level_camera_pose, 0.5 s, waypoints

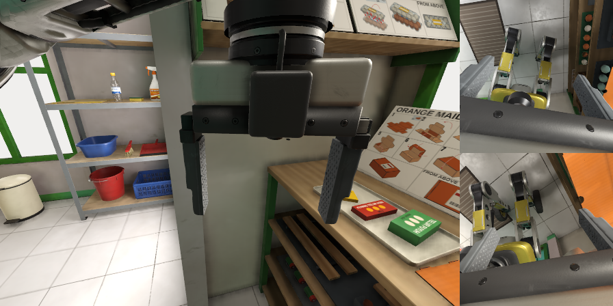R 235 182 12, 0 100 0, 99 0 -10, 110. L 31 107 145, 0 100 0, 99 0 -10, 110. Base. Head 6 21. Camera 349, 0 36 93, 100 0 0
R559546253500600500599500490110 L508527286500600500599500490110 B500500500 E500500

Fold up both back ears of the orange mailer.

B505500460
